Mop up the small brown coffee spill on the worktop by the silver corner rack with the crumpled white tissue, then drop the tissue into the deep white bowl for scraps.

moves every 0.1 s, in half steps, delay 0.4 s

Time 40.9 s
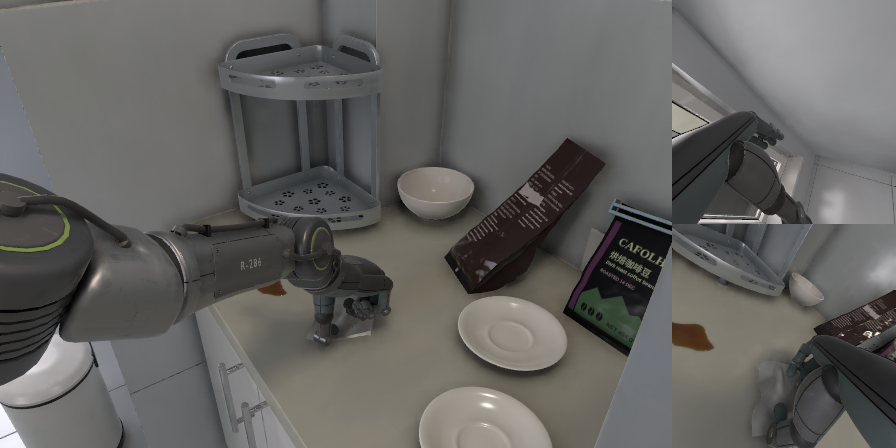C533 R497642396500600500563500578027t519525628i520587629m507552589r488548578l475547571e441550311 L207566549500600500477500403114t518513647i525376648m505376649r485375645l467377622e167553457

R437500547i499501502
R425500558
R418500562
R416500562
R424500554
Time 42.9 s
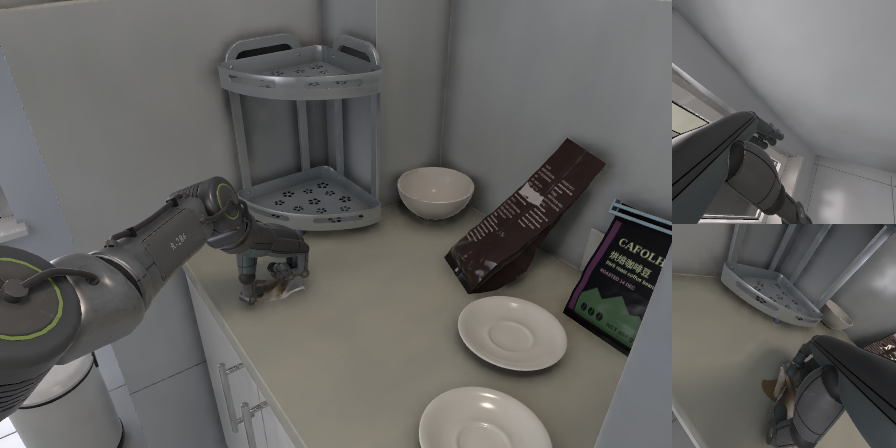C533 R466642420501600501563499578027t519525628i519588630m507552589r488548578l475547571e431568317 L207566549500600500477500403114t518513647i525376648m505376649r485375645l467377622e167553457

R467500519
R467500519
R467500519i500500501
R467500517
R479500502
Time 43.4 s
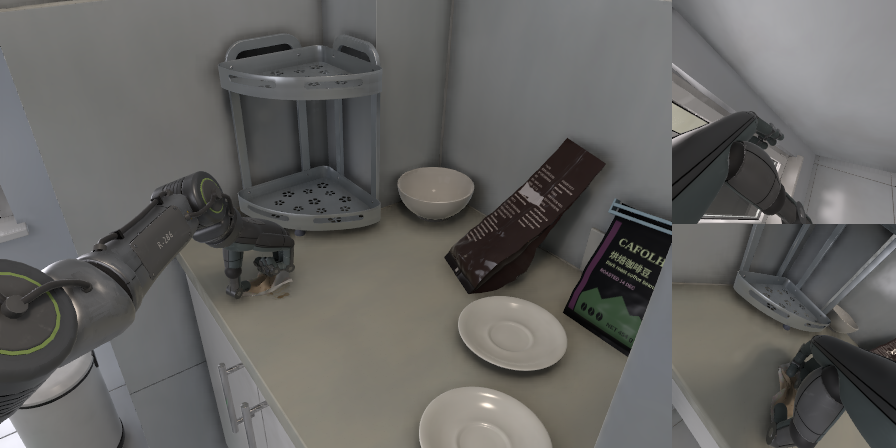C533 R460642424500600500563499578027t519525628i519587629m507552589r488548578l475547571e427573320 L207566549500600500477500403114t518513647i525376648m505376649r485375645l467377622e167553457

R492500485
R515502465
R536502451
R555502446
R566502443
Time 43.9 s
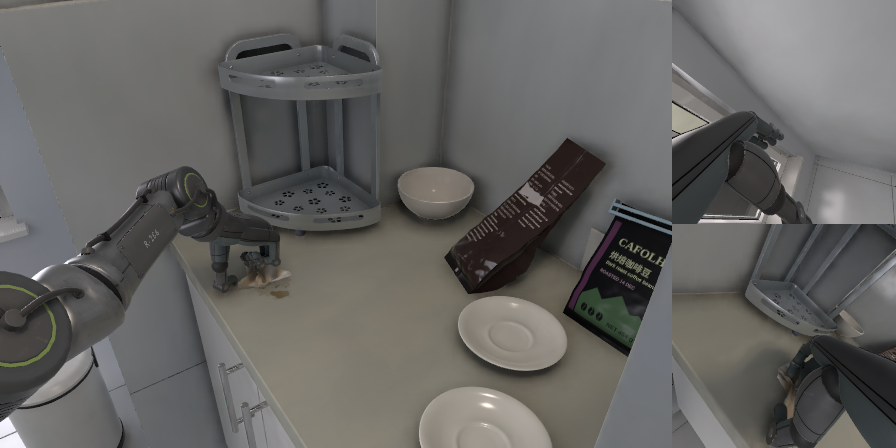C533 R454642428500600500563499578027t519525628i519587630m507552589r488548578l475547571e424578322 L207566549500600500477500403114t518513647i525376648m505376649r485375645l467377622e166553457

R572500451
R571500459
R563500474
R550500488
R530500505
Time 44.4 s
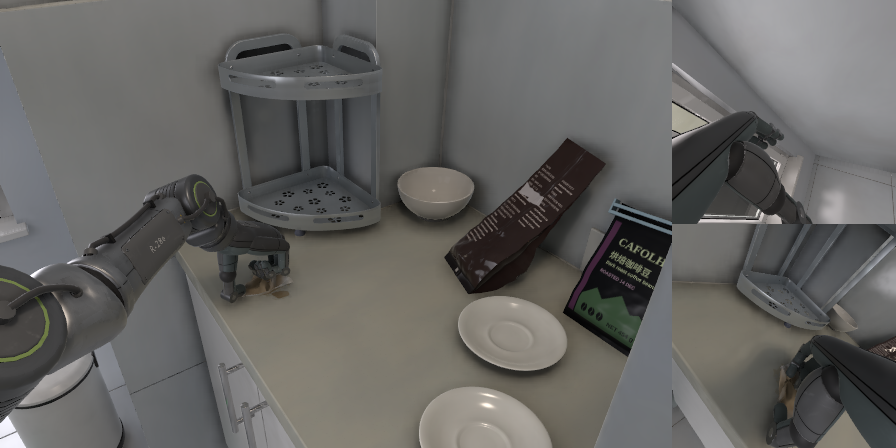C533 R460642420500600501563499578027t519525628i520586630m507552589r488548578l475547571e428571316 L207566549500600500477500403114t518513647i525376648m505376649r485375645l467377622e166553457

R510500520i499502501
R487500536
R465500544
R447500548
R434500549
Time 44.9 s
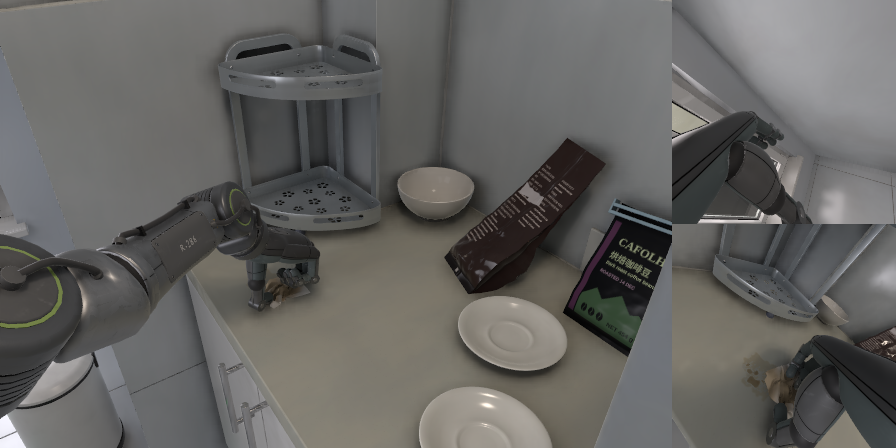C533 R471642416500600500563500578026t519525628i520586629m507552589r488548578l475547571e433564315 L207566549500600500477500403114t518513647i525376648m505376649r485375645l467377622e167553457

R428500542
R426500536
R435502520
R450502507
R466500500
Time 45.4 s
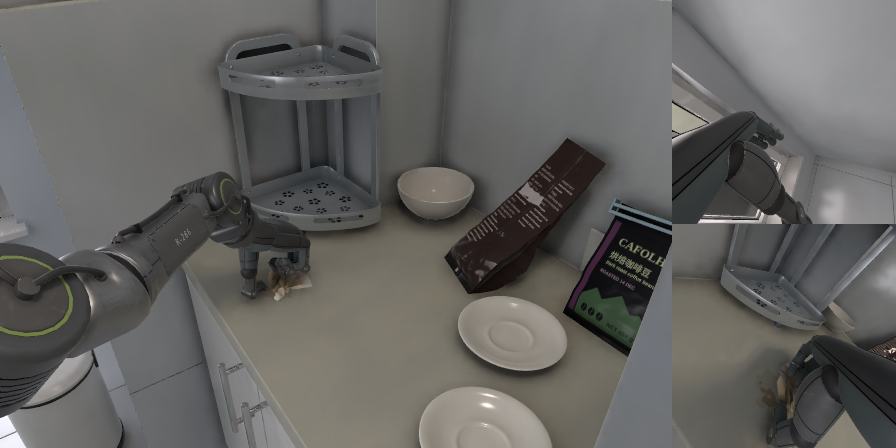C533 R465642424500600500563500578027t519525628i519587629m507552589r488548578l475547571e430571321 L207566549500600500477500403114t518513647i525376648m505376649r485375645l467377622e167553457

hold
hold
hold
Ri500499500
hold
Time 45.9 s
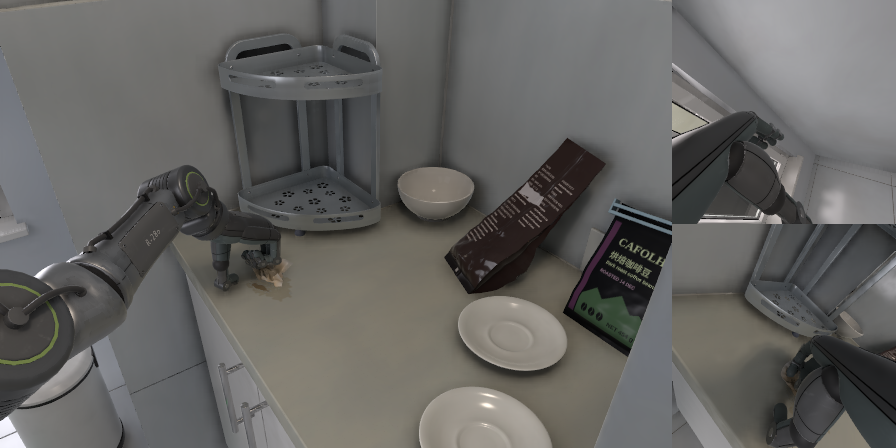C533 R454642429501600500563499578027t519525628i519588630m507552589r488548578l475547571e424578323 L207566549500600500477500403114t518513647i525376648m505376649r485375645l467377622e166553457

R499498496
R503482497
R509466499i500499500
R526460504
R542468507
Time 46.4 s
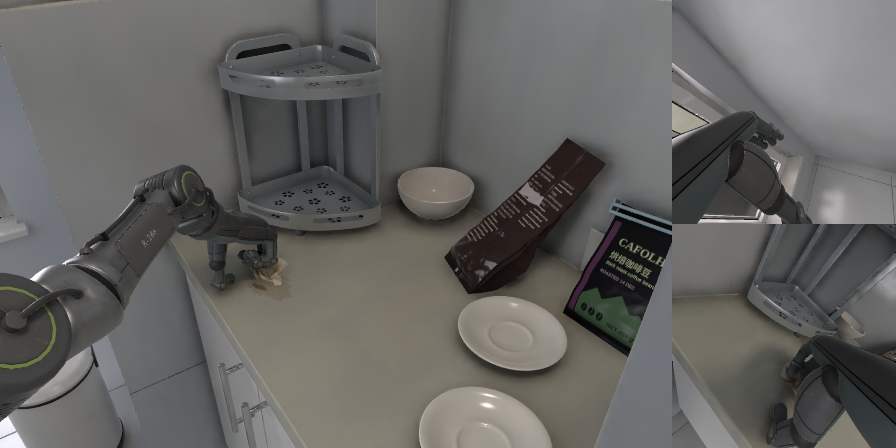C533 R453642429500600500563500578027t519525628i519588630m507552589r488548578l475547571e423578323 L207566549500600500477500403114t518513647i525376648m505376649r485375645l467377622e166553457

R550490509
R545512510
R532528506
R518534502
R507526498
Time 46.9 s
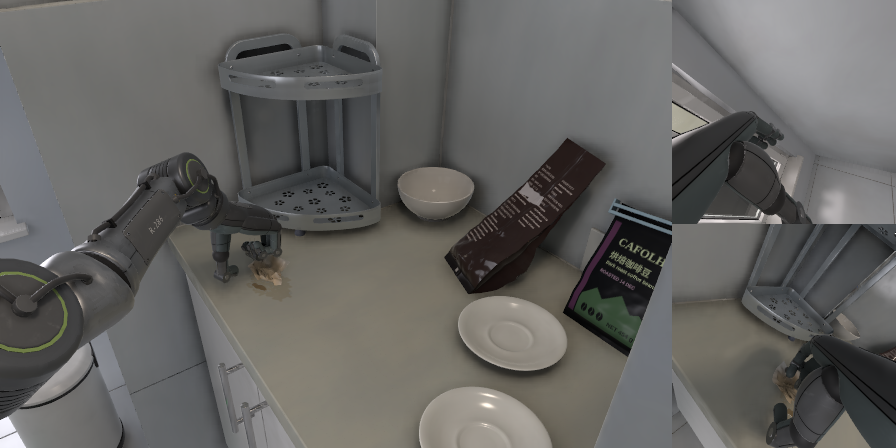C533 R455638429500600500563500578027t519525628i519587630m507552589r488548578l475547571e428574323 L207566549500600500477500403114t518513647i525376648m505376649r485375645l467377622e166553457

R503514499
hold
Rt500502500i500498500
Rt501505500i501495500
hold
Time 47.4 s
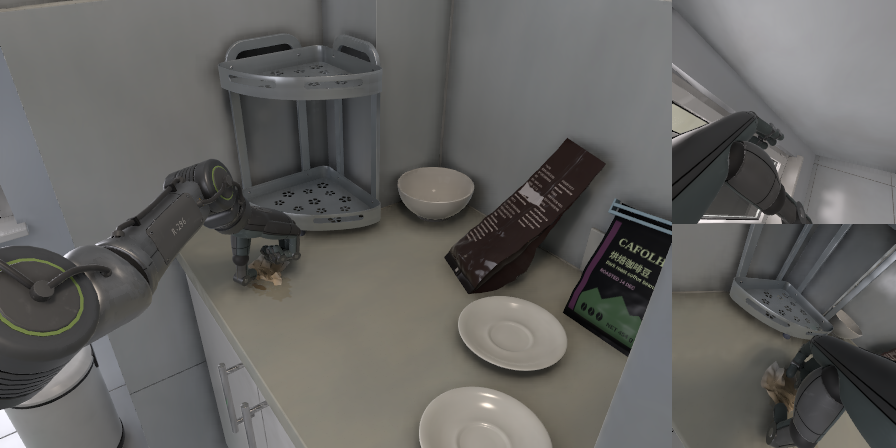C533 R462641430500600500563500578027t519525628i519587630m507552589r488548578l475547571e429575326 L207566549500600500477500403114t518513647i525376648m505376649r485375645l467377622e166553457

Rt501504500i501495500
Ri500496501
Rt500502500i500496501
Rt500502500i500496501
Rt500503500i501495500
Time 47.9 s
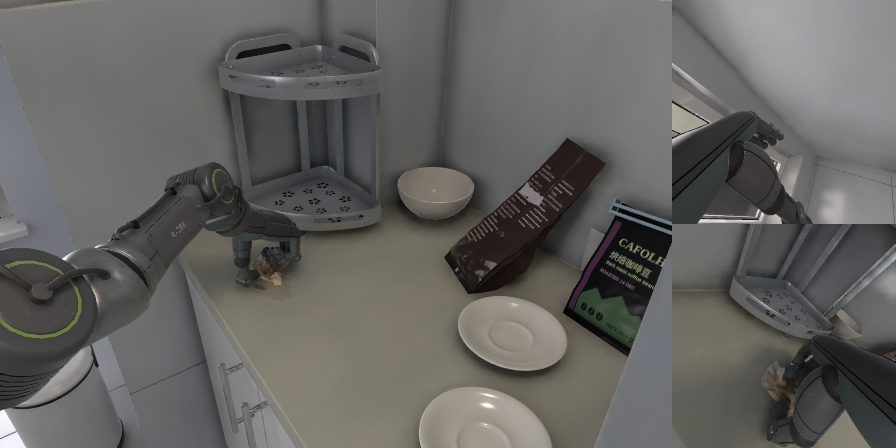C533 R463642430500600500563500578022t520527628i520583629m507552589r488548578l475547571e428575326 L207566549500600500477500403114t518513647i525376648m505376649r485375645l467377622e166553457

Rt500504500i500495500
Ri500495500
Rt500503500i500495501
Rt500503500
Rt500503500i500495500
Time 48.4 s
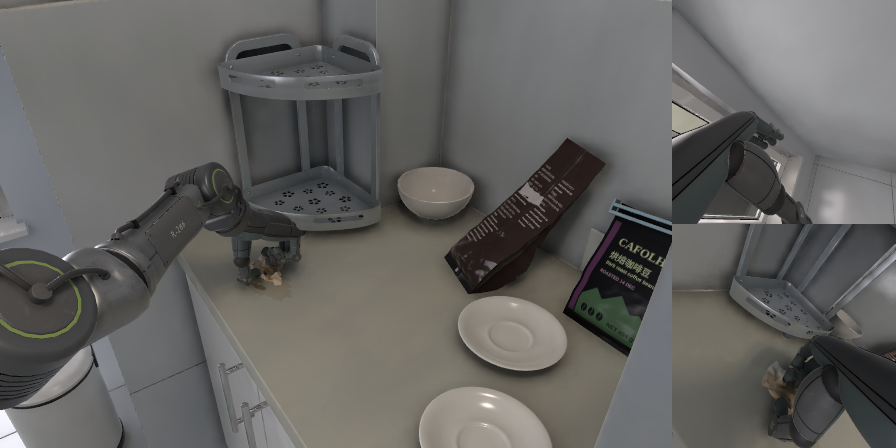C533 R463642430500600500563500578014t520532628i521577630m507552588r488548578l475547571e428575326 L207566549500600500477500403114t518513647i525376648m505376649r485375645l467377622e166553457

Rt500503500i501495500
Rt500504500i501495500
Rt500504500i500495501
Rt500504500i500496501
Rt500504500i500496500
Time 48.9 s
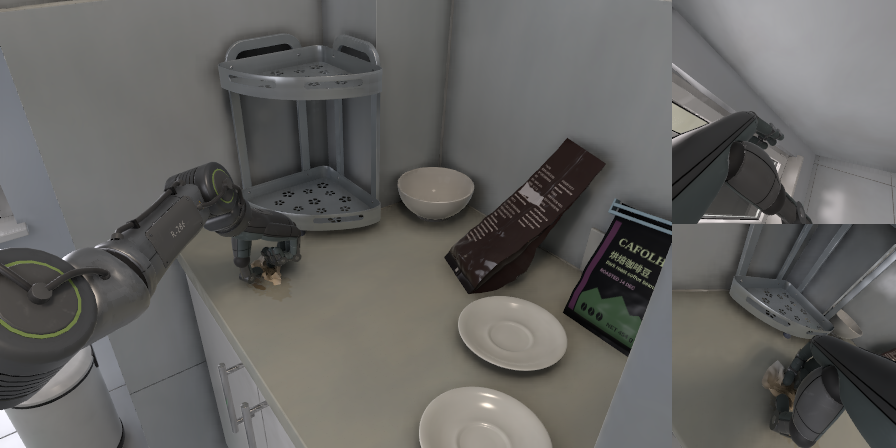C533 R463642430500600500563500578007t521537628i521571630m507552588r488548578l475547571e428575326 L207566549500600500477500403114t518513647i525376648m505376649r485375645l467377622e166553457

Rt500505500i501495500
Rt500505500i501495499
Rt500505500
Rt500505498i500496498
Rt502513492i502488492m500500497r500500497l500500498
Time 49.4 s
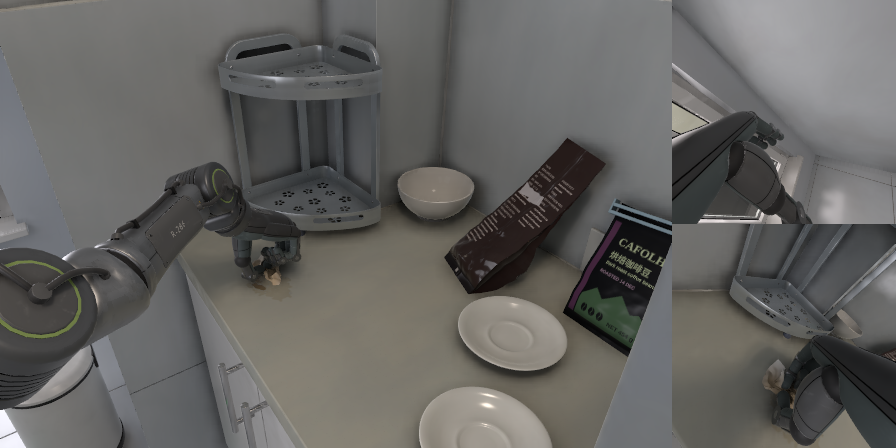C533 R463642430500600500563500578000t521542628i522563630m507552588r488548578l475547571e428575326 L207566549500600500477500403114t518513647i525376648m505376649r485375645l467377622e166553457

Rt503521487i504481486m500500496l500500497
Rt504523485i505479484r500500496
Rm500500496r500500497l501501497
Rm500500496r500500497l501501497
Rt503523486m500500496r500500497l501501497
